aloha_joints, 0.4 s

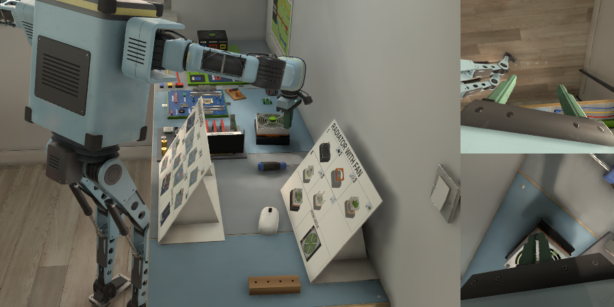R joints 90 67 -97 85 -95 68 -72, 467 -476 77, 2 0 -100, -100 -3 -2, 8. L joints 119 104 -95 142 -86 98 -28, 239 421 262, 0 1 -100, 91 41 1, 82. Torso joints 482. Base. Camera -1086 -1296 1021, 70 49 -53, 58 -81 2
[2.073, 1.815, -1.650, 2.479, -1.506, 1.706, -0.482, 0.75, 1.577, 1.162, -1.685, 1.484, -1.657, 1.184, -1.251, 0.07, 0.482, 0.000, 0.000, 0.000]

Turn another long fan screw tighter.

[2.078, 1.807, -1.643, 2.479, -1.500, 1.711, -0.474, 0.75, 1.564, 1.156, -1.684, 1.476, -1.665, 1.174, -1.148, 0.00, 0.480, 0.000, 0.000, 0.000]
